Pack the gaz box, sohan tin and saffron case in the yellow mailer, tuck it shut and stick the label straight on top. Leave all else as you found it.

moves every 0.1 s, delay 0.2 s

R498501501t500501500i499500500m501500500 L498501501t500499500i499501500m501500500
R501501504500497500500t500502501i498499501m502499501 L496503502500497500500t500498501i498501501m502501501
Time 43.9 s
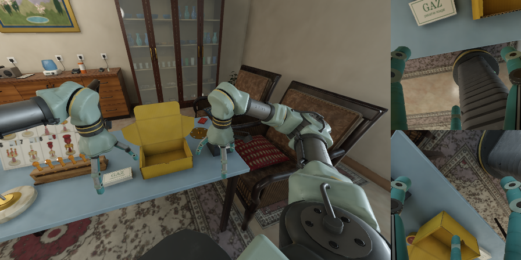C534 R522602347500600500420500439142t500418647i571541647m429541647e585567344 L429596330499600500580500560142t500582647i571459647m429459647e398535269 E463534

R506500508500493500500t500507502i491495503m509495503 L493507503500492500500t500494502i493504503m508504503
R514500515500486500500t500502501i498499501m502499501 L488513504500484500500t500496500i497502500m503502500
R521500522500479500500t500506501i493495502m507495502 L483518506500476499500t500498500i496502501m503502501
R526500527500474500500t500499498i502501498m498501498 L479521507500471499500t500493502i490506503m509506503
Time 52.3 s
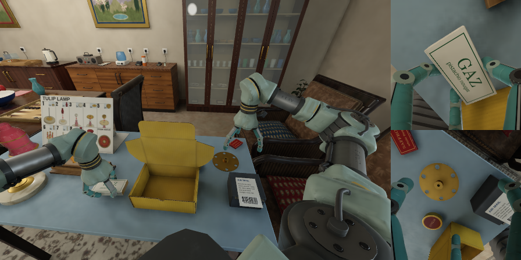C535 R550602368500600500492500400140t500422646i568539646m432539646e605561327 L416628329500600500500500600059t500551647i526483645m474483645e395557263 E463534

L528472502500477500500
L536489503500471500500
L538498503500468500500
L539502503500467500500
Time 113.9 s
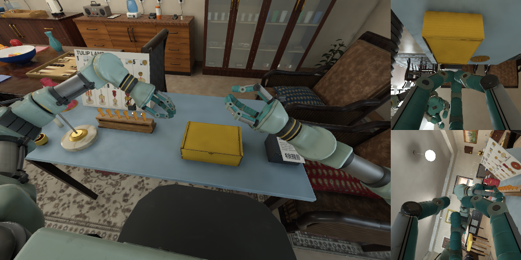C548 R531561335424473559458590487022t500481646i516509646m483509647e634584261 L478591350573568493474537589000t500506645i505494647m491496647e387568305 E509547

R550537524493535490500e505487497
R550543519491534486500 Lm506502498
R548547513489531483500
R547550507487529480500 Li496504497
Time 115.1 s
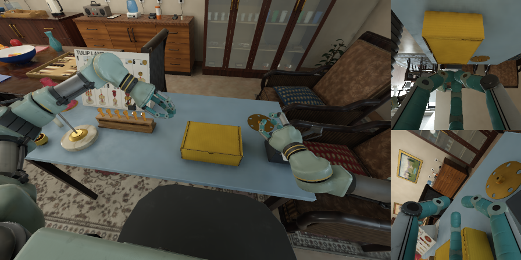C548 R574599347496517599500599483022t500481646i517509646m483509647e637579257 L478591350573568493474537589000t500506645i505494647m492496648e387568305 E509547

hold
hold
hold
B496500496
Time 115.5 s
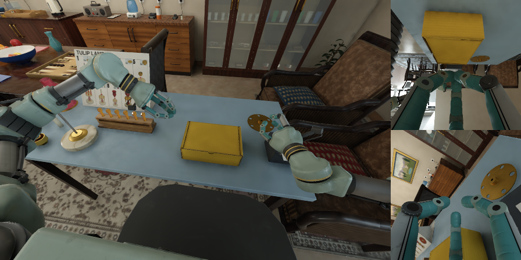C548 R574600346498518598501598482022t500481646i517509646m483509647e637579257 L478591350573568493474537589000t500505645i505494647m491496648e387568305 E509547

B485499485
B469498469
B456497455
B450497450
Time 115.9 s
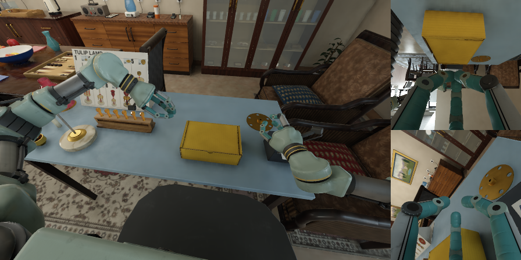C549 R574600346498518598501598482022t500481646i517509646m483509647e638579250 L478592349573568493474538589000t500505645i505494647m491496648e388568302 E509547

B454497454
R498502504 L498502504500500500500 B466497466
B483498483
L492511517
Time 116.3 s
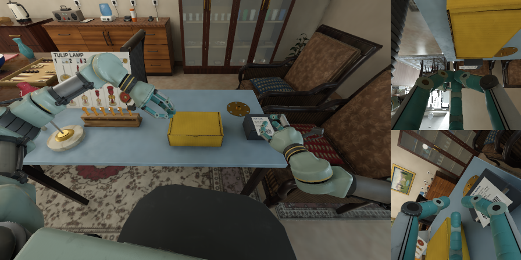C547 R573598349498516599500599484022t500481646i517509646m483509647e633580262 L477589352572569494474535590000t500505645i505494647m491496648e384569312 E509547

hold
hold
hold
hold
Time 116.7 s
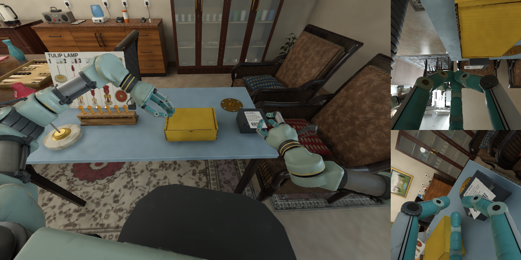C548 R572600350498518598501598482022t500481646i517509646m483509647e635580263 L477592354573568493474537589000t500505645i505494647m491496648e387569309 E509547

hold
hold
hold
hold
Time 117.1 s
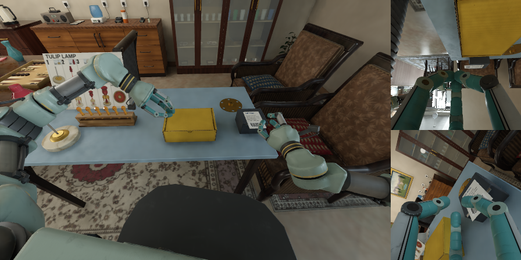C548 R572599350498517598501599483022t500481646i517509646m483509647e634580264 L476591353573568494474536590000t500505645i505494647m491496648e384569310 E509547

Lm505501497
hold
hold
R498509501
